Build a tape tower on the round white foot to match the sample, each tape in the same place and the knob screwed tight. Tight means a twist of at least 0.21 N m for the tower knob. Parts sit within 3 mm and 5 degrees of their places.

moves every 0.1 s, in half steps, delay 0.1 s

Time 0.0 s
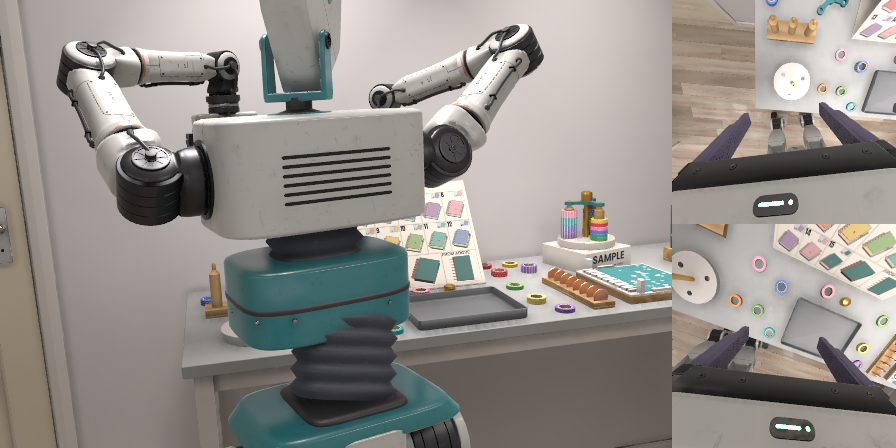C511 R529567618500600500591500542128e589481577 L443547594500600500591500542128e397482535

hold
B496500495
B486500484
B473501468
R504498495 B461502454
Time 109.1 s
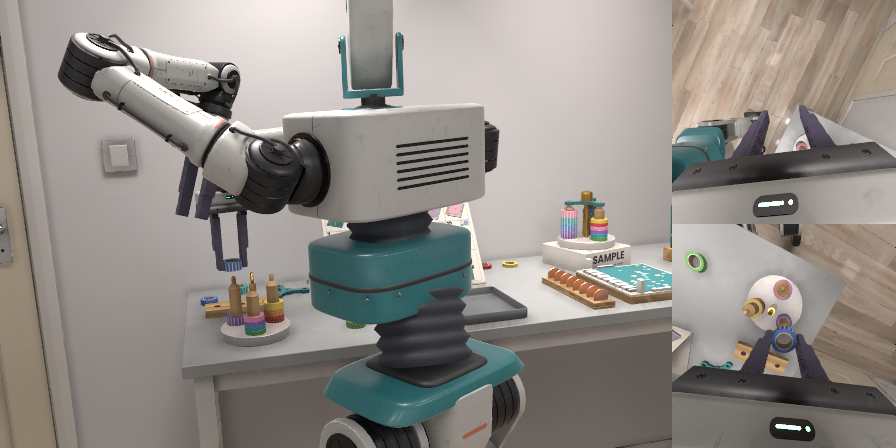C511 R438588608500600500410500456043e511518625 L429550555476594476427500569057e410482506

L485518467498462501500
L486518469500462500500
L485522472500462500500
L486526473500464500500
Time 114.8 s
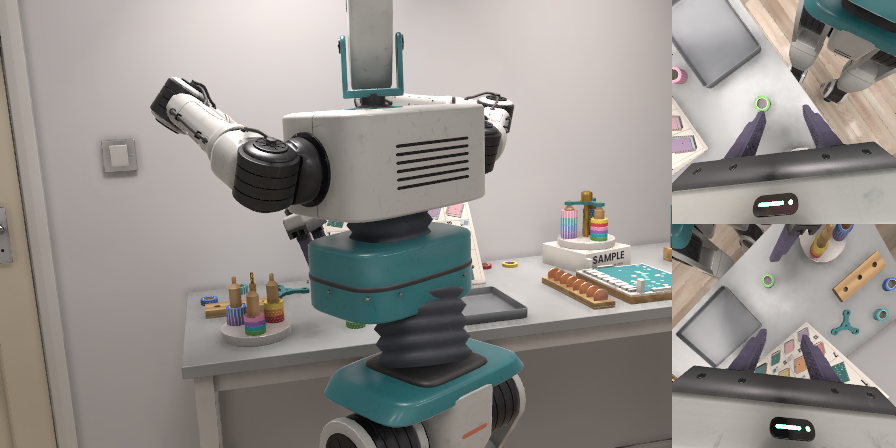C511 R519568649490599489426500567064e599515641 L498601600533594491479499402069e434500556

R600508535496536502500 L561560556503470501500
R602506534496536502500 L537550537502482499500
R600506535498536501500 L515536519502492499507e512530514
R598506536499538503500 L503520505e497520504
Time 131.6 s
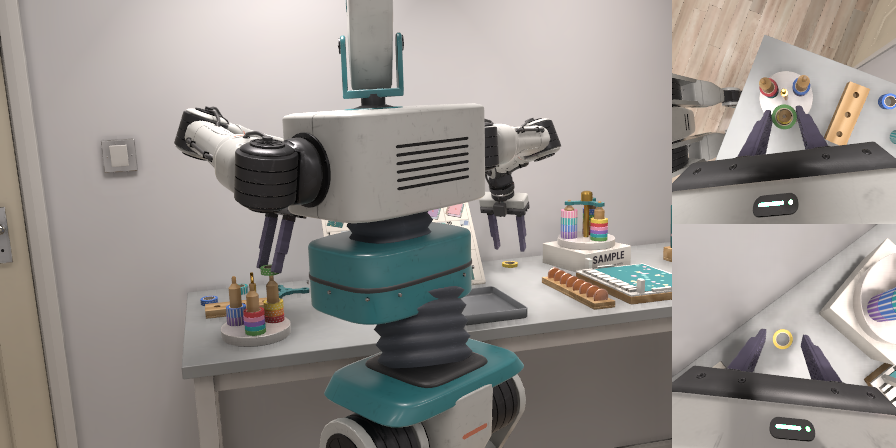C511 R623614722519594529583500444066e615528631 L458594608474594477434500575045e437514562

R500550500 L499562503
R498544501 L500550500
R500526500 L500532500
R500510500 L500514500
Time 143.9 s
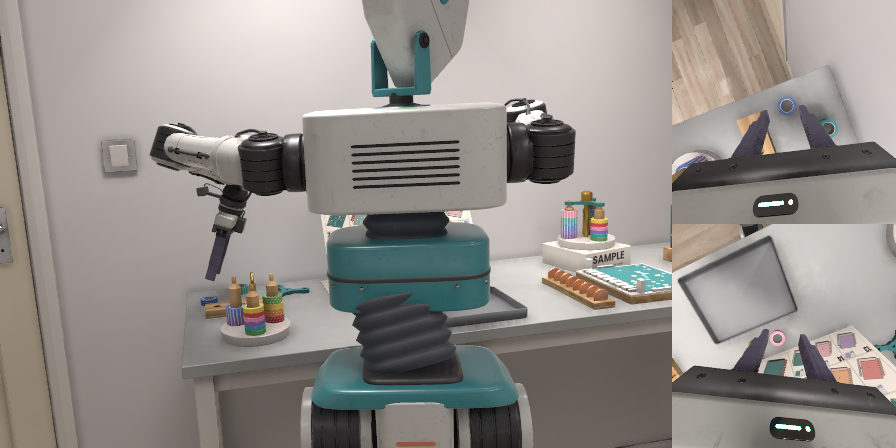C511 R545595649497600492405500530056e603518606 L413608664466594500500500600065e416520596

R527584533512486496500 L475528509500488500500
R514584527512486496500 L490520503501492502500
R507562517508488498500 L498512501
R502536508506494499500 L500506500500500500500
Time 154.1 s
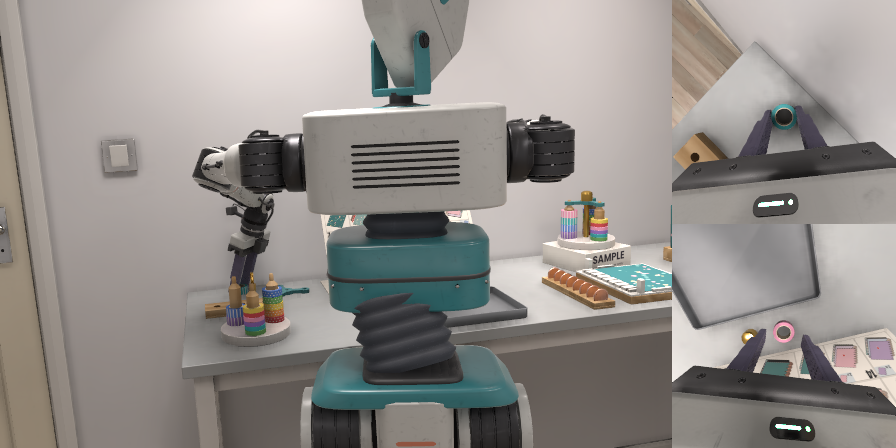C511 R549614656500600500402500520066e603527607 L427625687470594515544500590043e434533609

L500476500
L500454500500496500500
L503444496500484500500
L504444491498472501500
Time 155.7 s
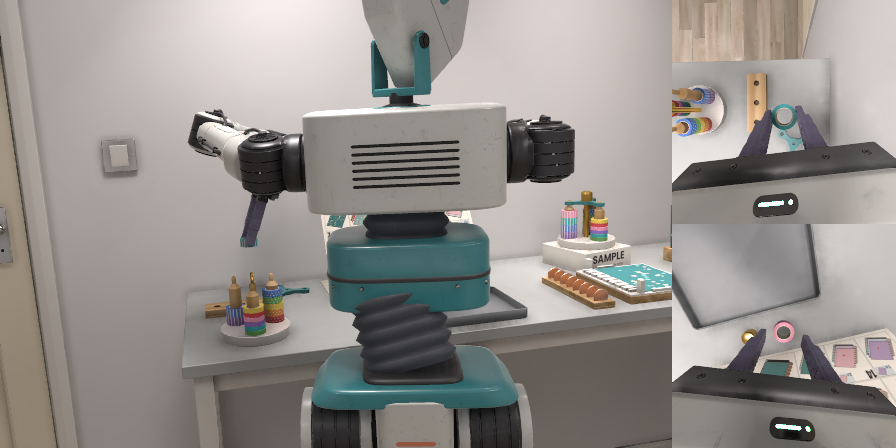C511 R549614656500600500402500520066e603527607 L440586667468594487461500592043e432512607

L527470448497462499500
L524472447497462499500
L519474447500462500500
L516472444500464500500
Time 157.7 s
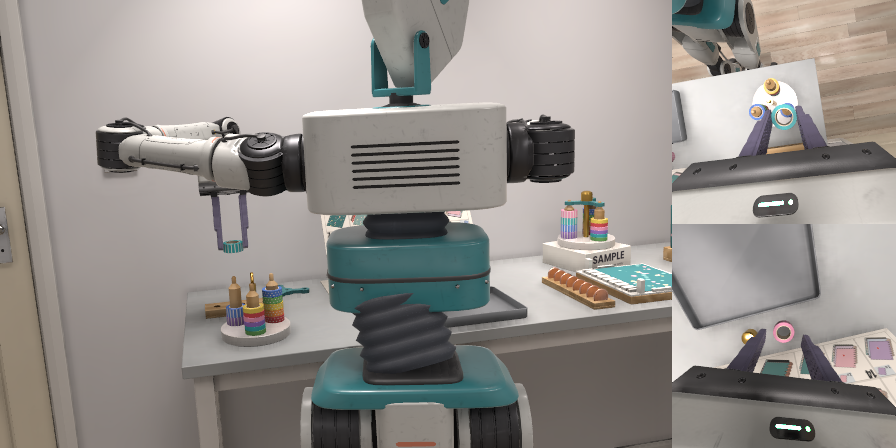C511 R549614656500600500402500520066e603527607 L439580607508594467403500476043e395518564

L499536494500486500500
L499522498
L500512500
hold
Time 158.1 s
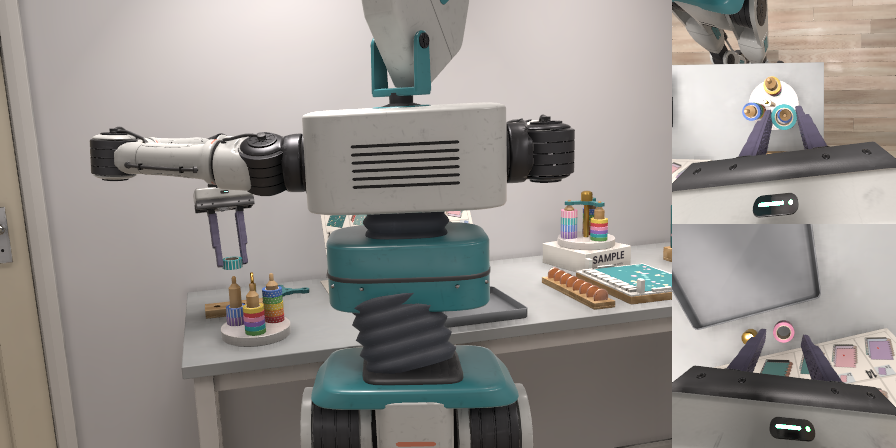C511 R549614656500600500402500520066e603527607 L439587606511594467406500467043e395520563

L500502500
hold
hold
hold
L502518499
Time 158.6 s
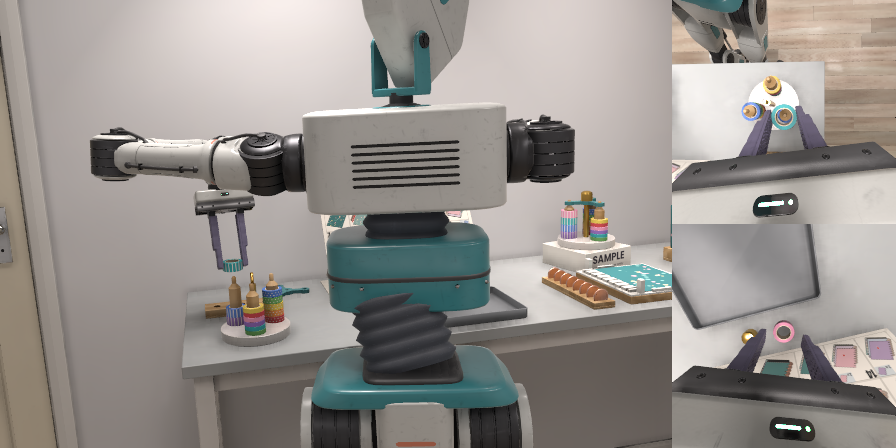C511 R549614656500600500402500520066e603527607 L439588606511594467405500467043e395520563

L501538497
L501548497
R500504500 L500554500502500499500
R500522500 L500560500e504500507
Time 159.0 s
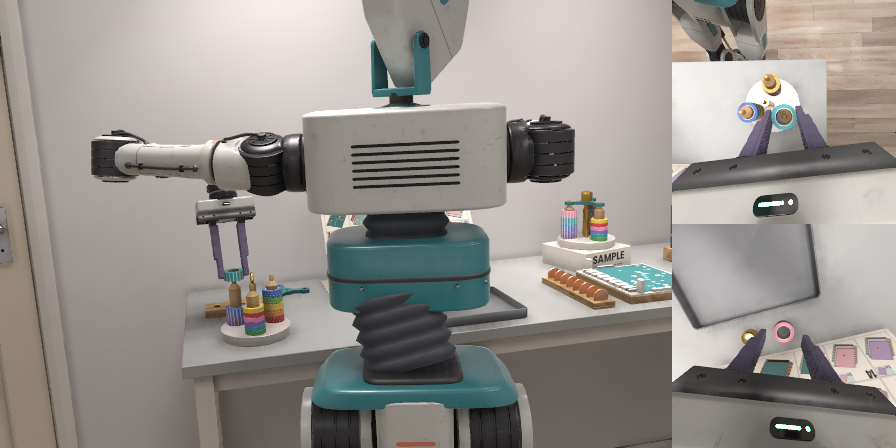C511 R549614656500600500402500520066e603527607 L439596606511594467405499468043e395522564

R501542497 L500562500
R501548497 L499546503
R500544500 L500530500
R500528500 L500514500
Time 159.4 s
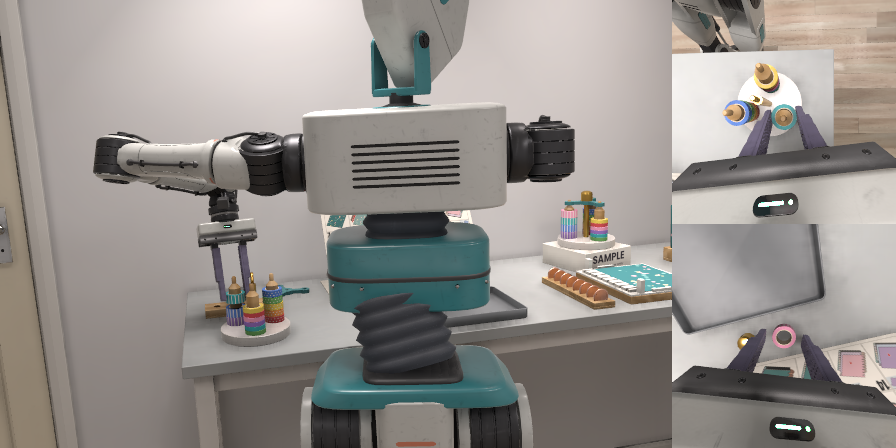C511 R549622655500600500402500520066e602531607 L439607606511594467405500468043e396522566

R500512500 L500506500
hold
R500502500
R500500500500500500464 L500500500500500500514
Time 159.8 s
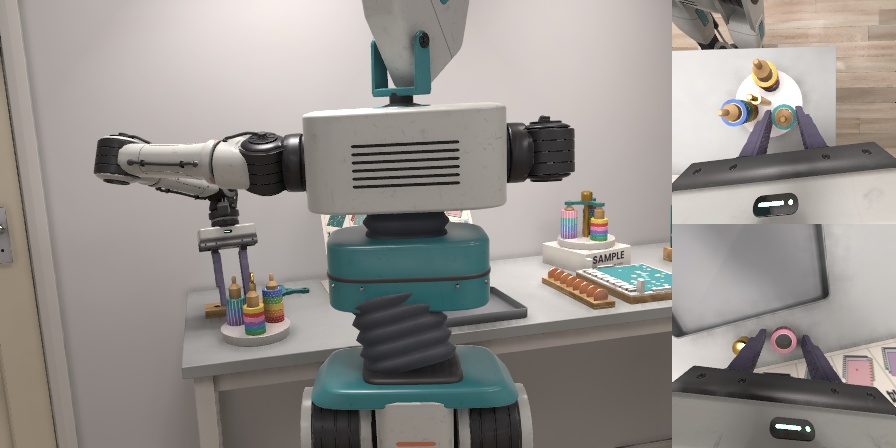C511 R549625655500600500402500520066e601533607 L439609606511594468405500467043e396522566

L500500500500500500513
hold
R500500500
hold
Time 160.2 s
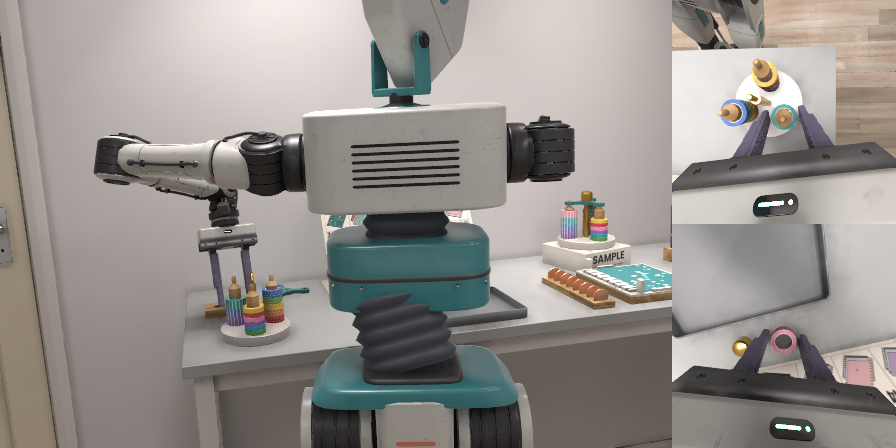C511 R549625655500600500402500520045e601533607 L439609606511594468405500467056e396522566

hold
R500498500 L500496500
R501480502 L500474500
R502458504 L500448500
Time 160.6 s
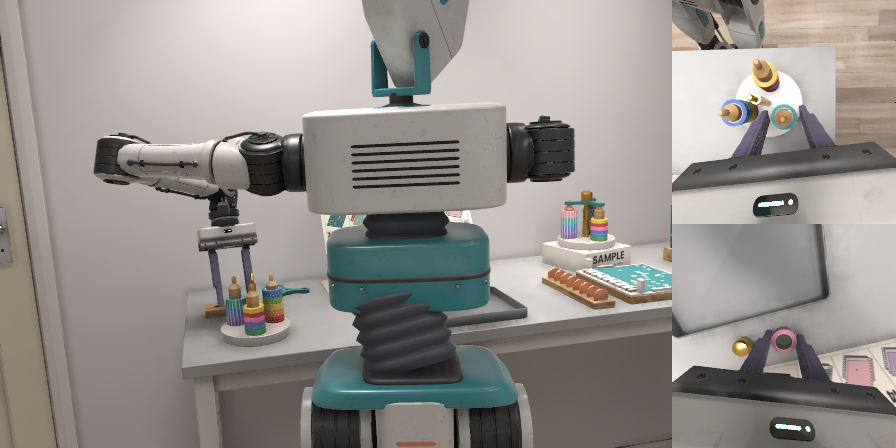C511 R549624656500600500402500520045e601533607 L439607606511594468405500467056e395522565

R502438512 L502428504
R501426520 L504424512501502502500
R501420520 L508442541505506502500
R500426509 L518462572508508503511
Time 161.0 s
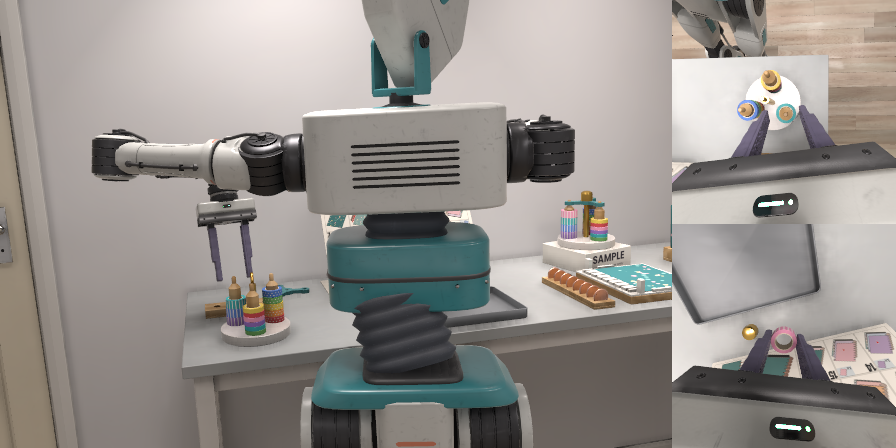C511 R549608659500600500402500520045e601525607 L440592610510595470405500469056e396519566

R499446489 L524478593509510504500
R498468474 L530492604511512503522
R499488480 L532502608513510502500
R501502493 L534510607515510503511e555482575
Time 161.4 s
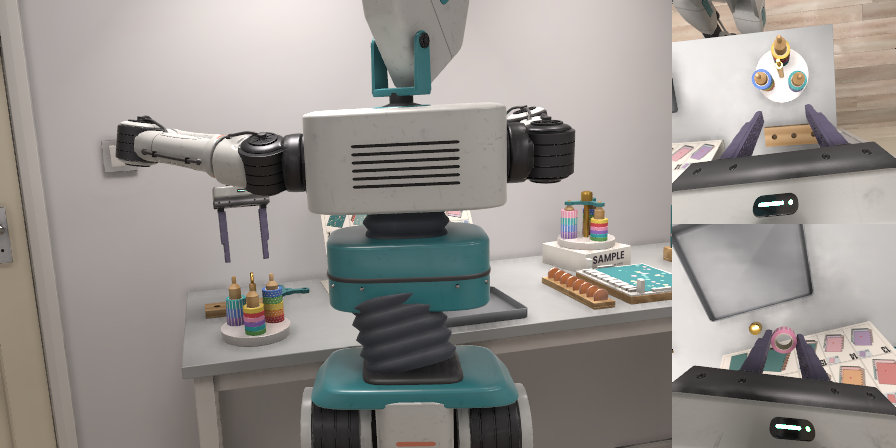C511 R549600656500600500402500520045e604520606 L446589632505597476403500477078e405514583

L538518607515510503500
L541522603514510501509
L543530599514512501500
L544534601515512503500
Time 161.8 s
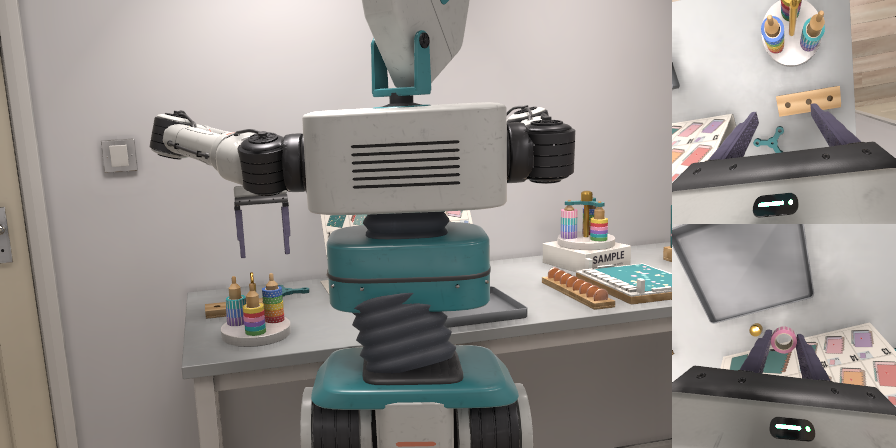C511 R549601655500600500402500520045e604520606 L455594654502599485401500485098e419514598

L543540599515510503500
L541548594516510501500
L537562582516510501500
L529570568514510501500
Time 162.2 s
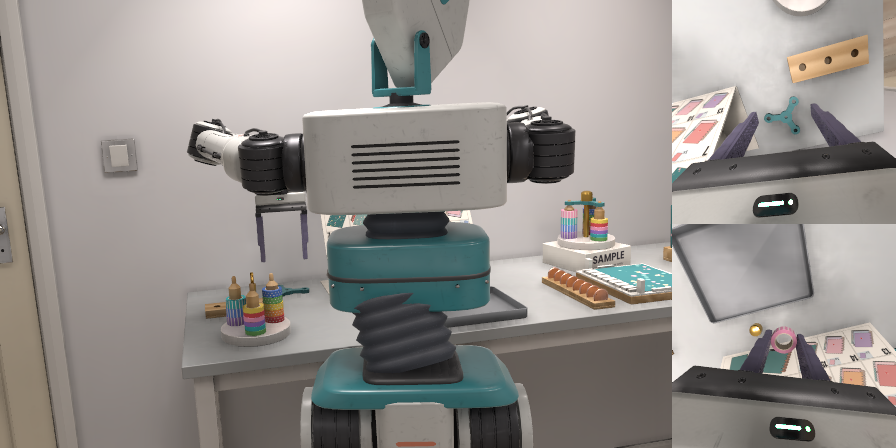C511 R549601656500600500402500520045e604520606 L464604674500600495400500493098e435521610

L518562543512508501500
L506544520
L498524505
L498510501
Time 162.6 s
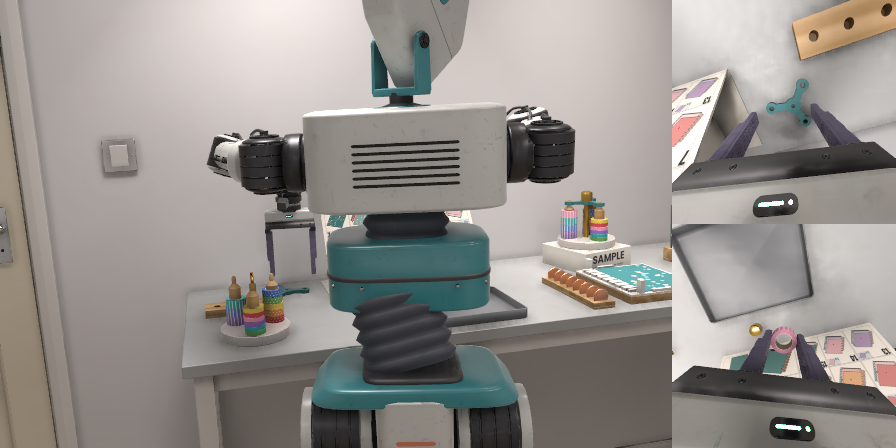C511 R549601655500600500402500520045e604520606 L466614680500600499400500496098e441527612

hold
hold
hold
L500522500
L502544499500502500500
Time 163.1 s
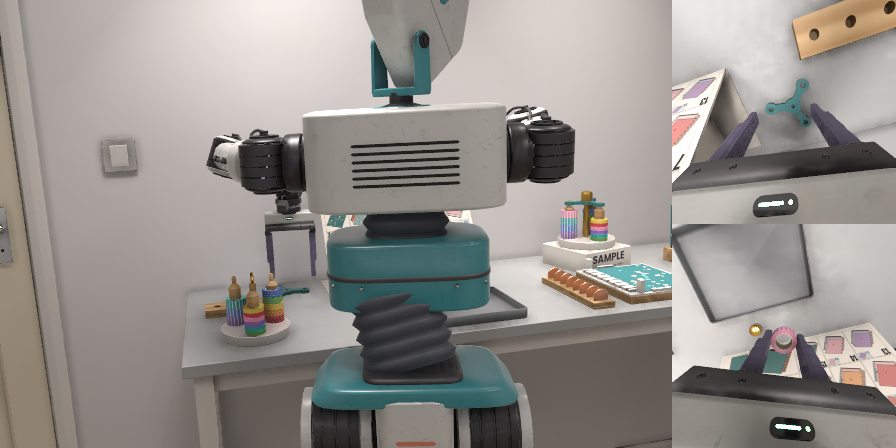C511 R549601655500600500402500520045e604520606 L466615680500600500400500496098e441528612

L502550499
L500544500
L500528500
L501512502
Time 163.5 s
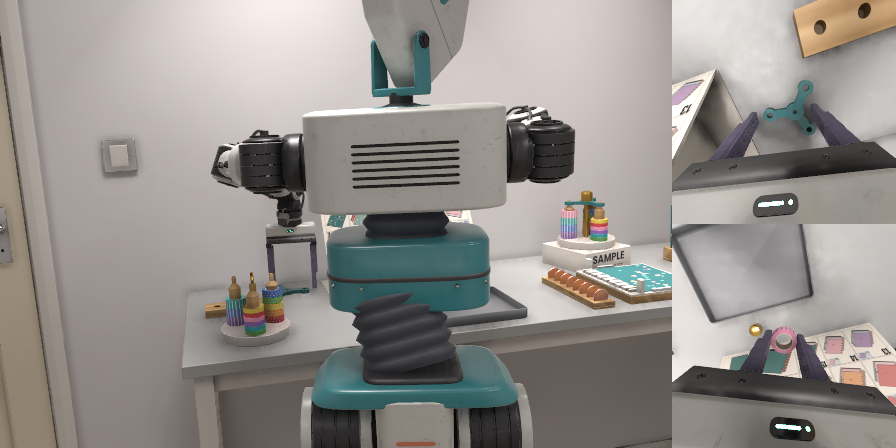C511 R549601656500600500402500520045e604520606 L466625680500600500400500497098e443533613

hold
hold
L499500498500500500464
hold
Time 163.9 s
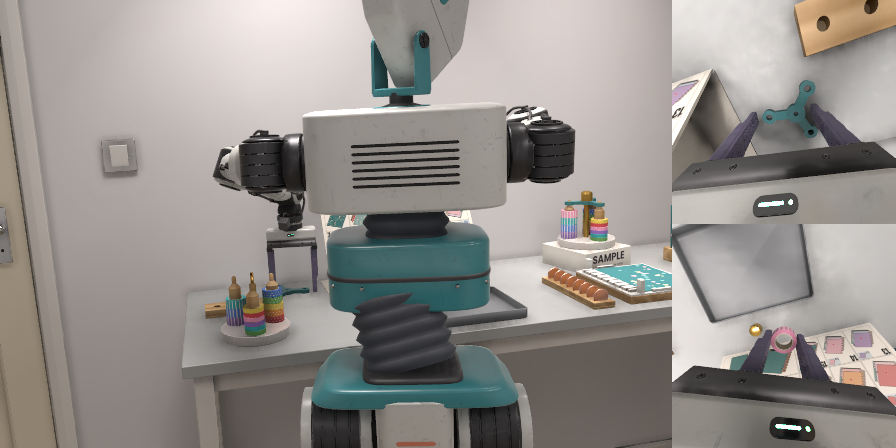C511 R549601656500600500402500520045e604520606 L467626680500600500400500497098e444534613

hold
hold
hold
hold
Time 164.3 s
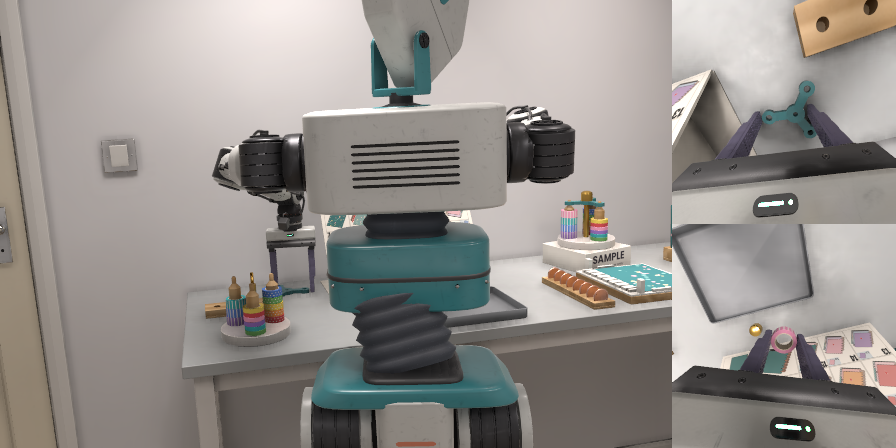C511 R549601656500600500402500520045e604520606 L466626680500600500400500497076e443534613

L500496500
L501476497
L502452490
L504434469e453444484
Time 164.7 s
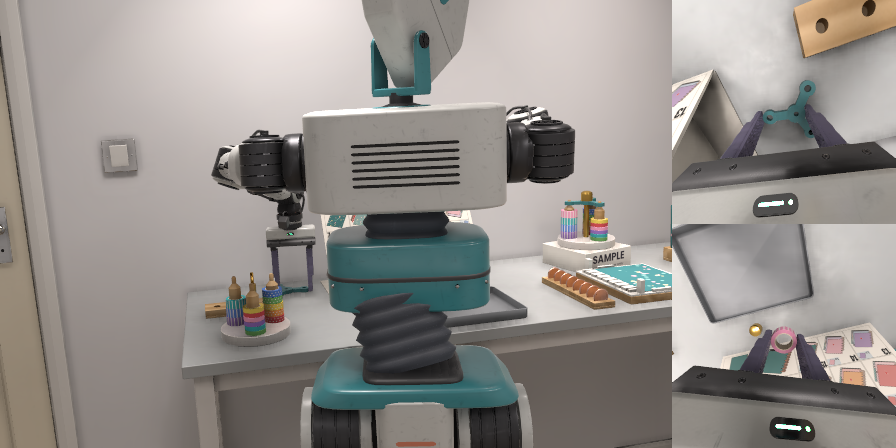C511 R549601656500600500402500520045e604520606 L466624680500600500400500497076e442532612

L503430446
L500444436
L498468440
L498492462
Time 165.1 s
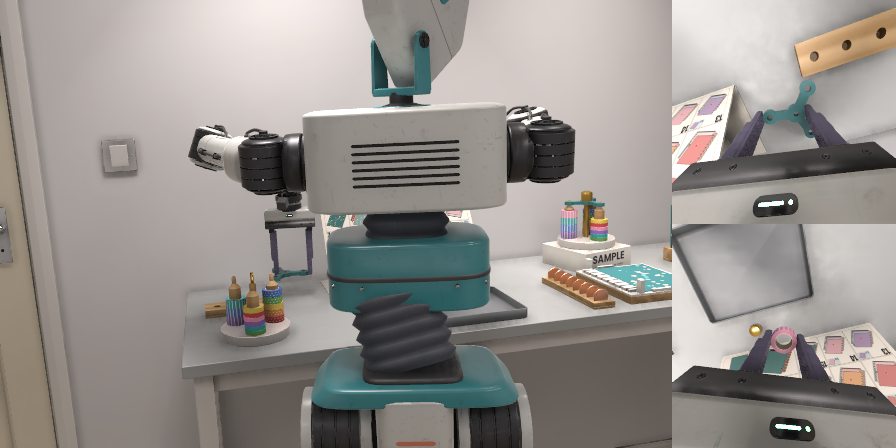C511 R549601655500600500402500520045e604520606 L467610670500600501400500497076e431521607

L499506485
R500500500
L500504500
hold
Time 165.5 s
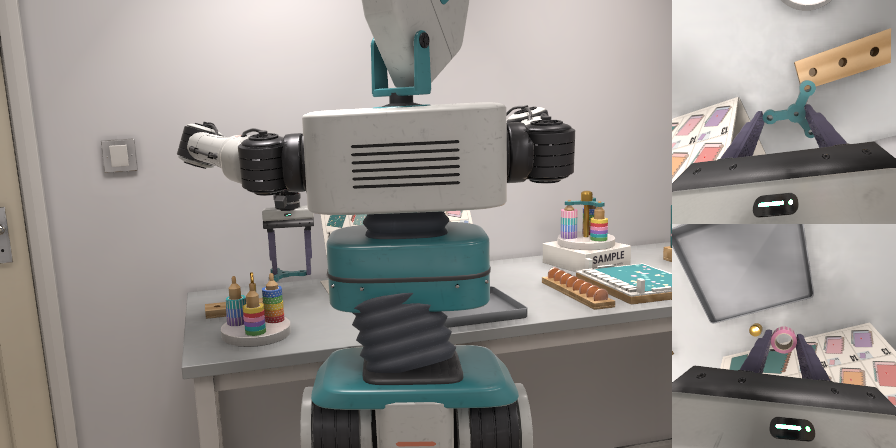C511 R549601655500600500402500520045e604520606 L467610665500600500400500497076e427520605

L500500500
B500500501
B500500506
B500500516
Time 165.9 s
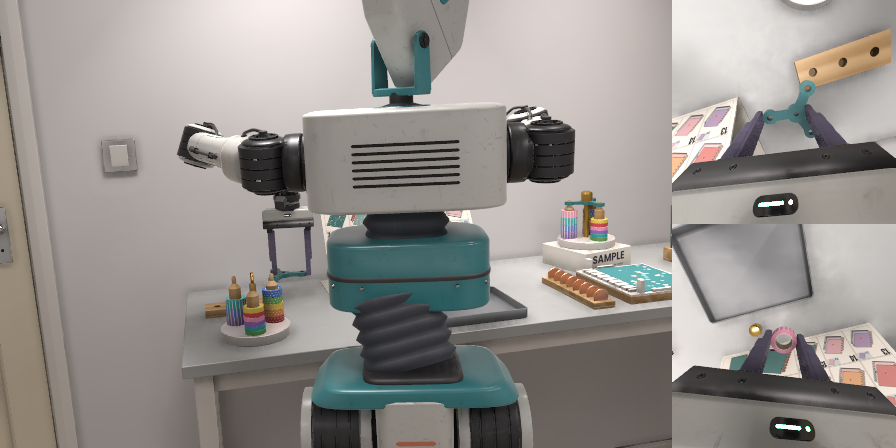C511 R548601656500600500402500519045e604520607 L466610664500600500400500496076e427520604

B500500527
R497500499 L497500499 B500500538
R497500499500498500500 L497500499 B500500548
R497500499 L497500499 B499500557
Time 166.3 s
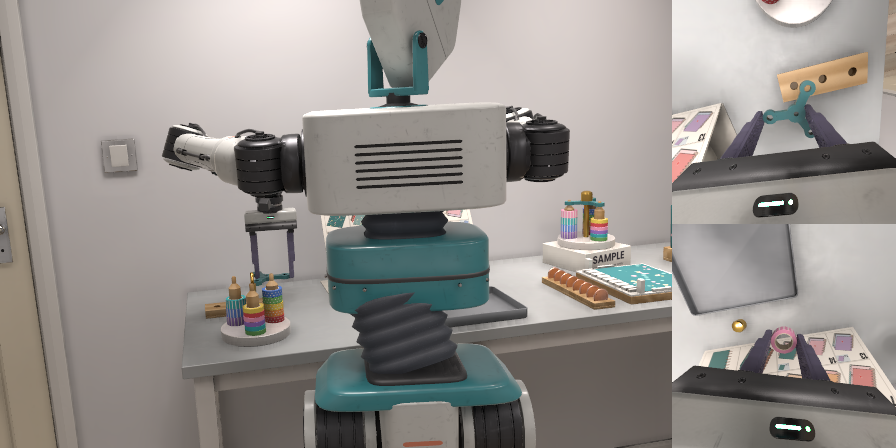C511 R533601657500600500400500508045e594520615 L450610657500600500401500485076e418520593

B499500564
L499500498500498500500 B499500569
R498500501 L499500498 B500500573
B500500576
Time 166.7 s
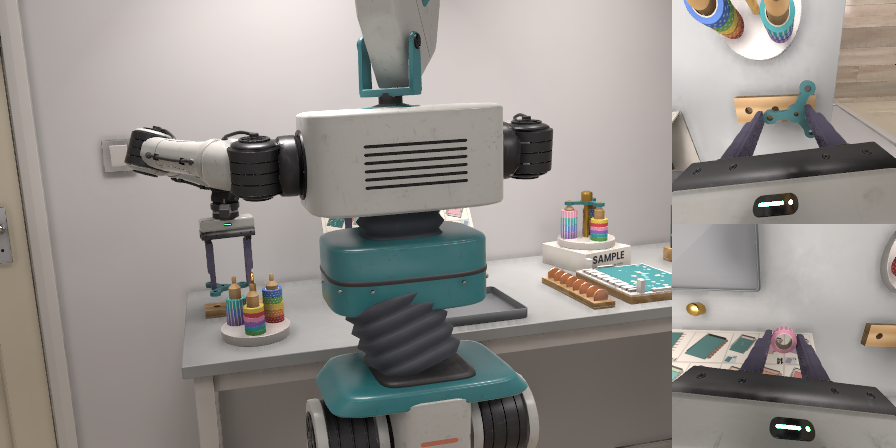C511 R509601655500600500401500489045e579520623 L427610640500600500406500467076e409520575

B500500578
B499500577
B499500574
B499500570
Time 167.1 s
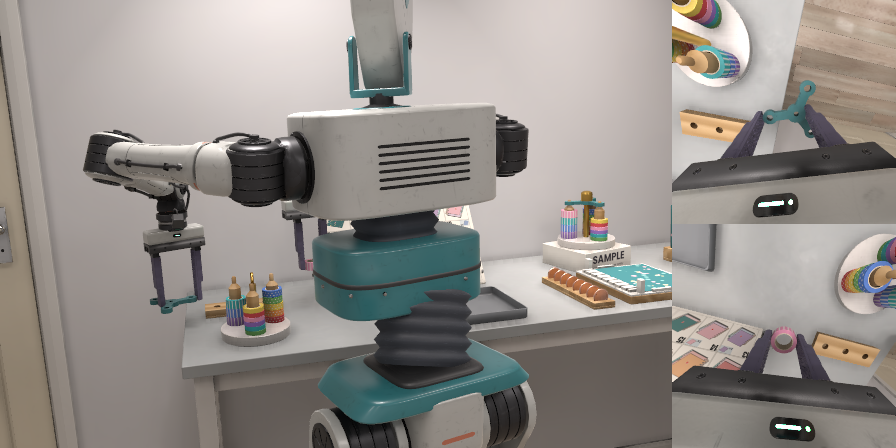C511 R478601647500600500406500466045e553521632 L402610613500600500416500446076e400520545

B500500564
B500500557
B500500548
L501500502 B500500539
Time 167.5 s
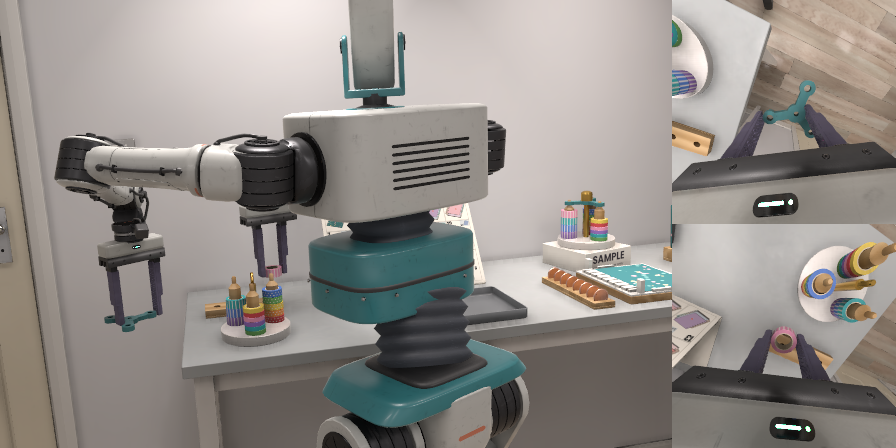C511 R455601635500600500414500449045e531520635 L388610587500600500428500431076e398520519

R503498501 B500500528
B500500517
R502500504 L502498504498502501500
hold
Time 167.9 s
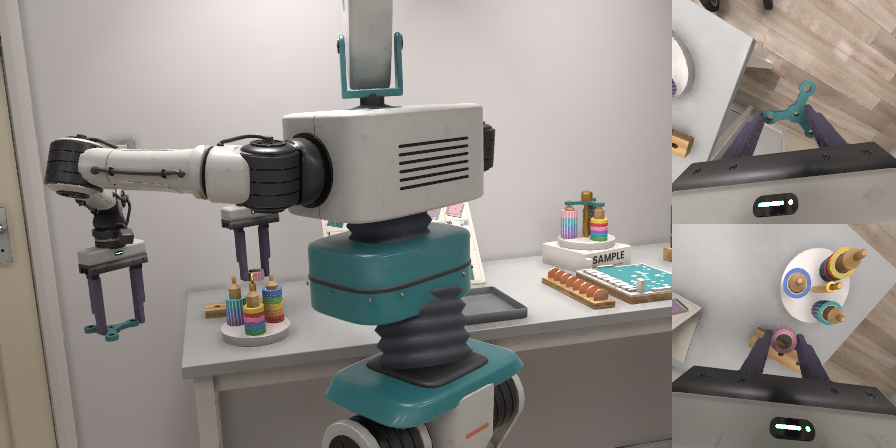C511 R447601630500600500418500443045e521520635 L383610577500600500433500426076e399520507

R501502502498502501500
hold
R501500497500500500500
hold
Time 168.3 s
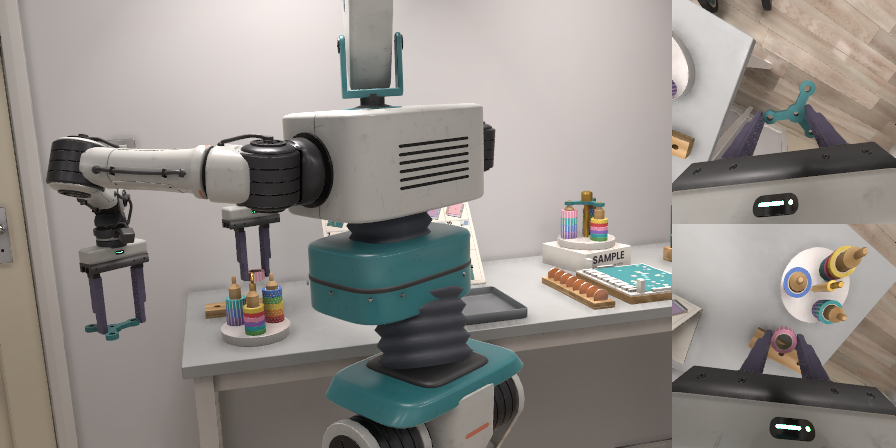C511 R448601630500600499418499443045e522521636 L383610577500600499432499426076e399520508

hold
R500496500
R499476498
R498454492
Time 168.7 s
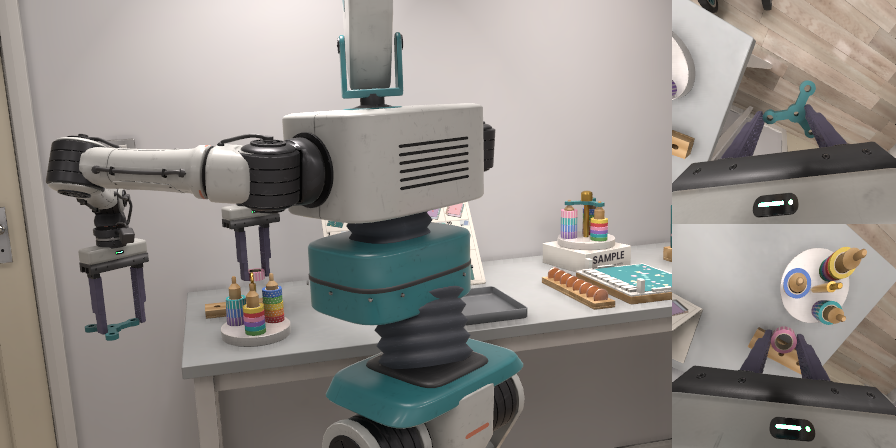C511 R448599630500600500418500443045e522519636 L383610577500600499432499426076e399520508

R490438473
R483434455
R473448433
R469470419500502500500
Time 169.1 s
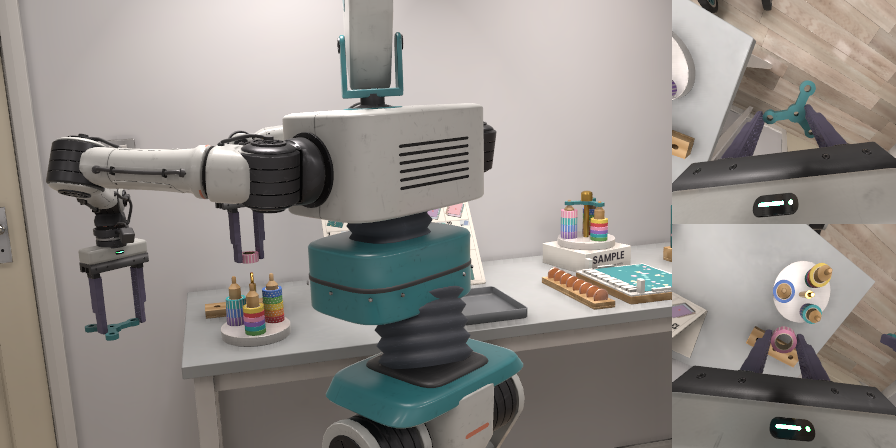C511 R444586620500600500418500443045e518513632 L383610577500600499432499426076e399520508

R472496425
R476514442
R487520466
R495516487
